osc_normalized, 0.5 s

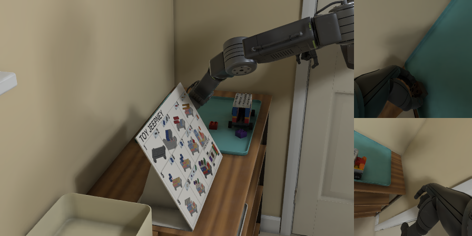R 451 -278 977, 0 0 -100, 99 -17 0, 40, tips 13 3 97, 13 75 98, 5 37 62, -8 34 55, -18 33 50. L 613 335 808, -11 18 -98, -85 -53 0, 27, tips 13 -19 104, 20 -58 105, 5 -59 105, -8 -33 53, -17 -33 47. Base. Camera -464 1382 1570, 65 -64 -41, -71 -71 -1

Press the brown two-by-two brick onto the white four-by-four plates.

[0.000, 0.000, 0.000, 0.000, 0.000, 0.000, 0.00, 0.000, 0.000, 0.000, 0.000, 0.000, 0.000, 0.000, 0.000, 0.000, 0.000, 0.000, 0.000, 0.000, 0.000, 0.000, -0.019, -0.091, 0.608, 0.000, 0.000, 0.000, 0.69, 0.000, 0.000, 0.000, 0.000, 0.000, 0.000, 0.000, 0.000, 0.000, 0.001, 0.002, -0.016, -0.001, 0.000, -0.021, 0.000, 0.000, 0.000]
